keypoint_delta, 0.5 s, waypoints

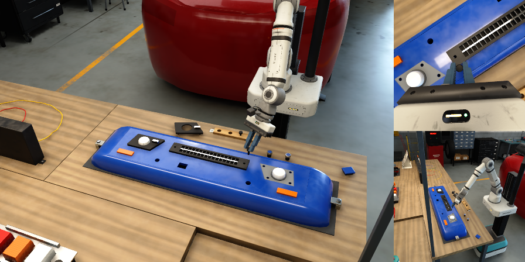R 185 920 1058, -39 86 -33, -64 0 76, 15. Base. Camera 1060, -1 62 79, 100 2 0

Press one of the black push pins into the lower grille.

R494501490502498498510498483 B500500500
